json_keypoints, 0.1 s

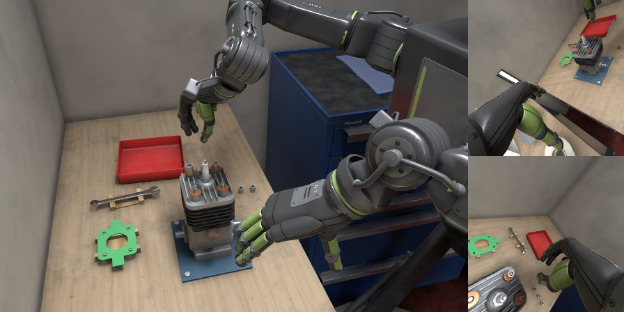R 456 -279 244, 3 -7 -100, 38 -92 7, 23, tips 16 28 124, 24 66 125, 6 66 125, -10 40 66, -21 39 60. L 453 111 276, 0 0 -100, -78 62 0, 96, tips 15 12 123, 21 -106 124, 4 -106 125, -13 -107 122, -28 -104 102. Base. Camera 667 438 706, -31 -76 -57, -93 38 0
{"right": {"points": [452.7, -271.3, 363.4, 448.0, -259.4, 242.2, 464.6, -299.0, 245.3], "thumb": [15.6, 28.0, 124.0], "index": [24.0, 66.1, 125.4], "middle": [5.9, 65.9, 124.8], "ring": [-10.1, 40.0, 65.8], "little": [-21.4, 39.3, 59.7]}, "left": {"points": [453.6, 111.3, 396.0, 407.9, 147.7, 276.2, 498.6, 75.3, 275.8], "thumb": [15.1, 12.0, 123.1], "index": [21.1, -105.7, 124.2], "middle": [4.0, -106.2, 125.3], "ring": [-12.5, -106.9, 121.5], "little": [-28.1, -104.4, 102.2]}, "base": [0.0, 0.0, 0.000]}

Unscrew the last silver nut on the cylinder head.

{"right": {"points": [469.8, -252.0, 370.4, 470.0, -239.0, 249.1, 470.2, -282.3, 252.3], "thumb": [15.6, 28.1, 124.0], "middle": [5.9, 65.9, 124.9], "little": [-20.7, 39.5, 59.1]}, "left": {"points": [453.3, 111.7, 396.1, 407.7, 148.0, 276.2, 498.3, 75.6, 276.0]}, "base": [0.0, 0.2, 0.000]}
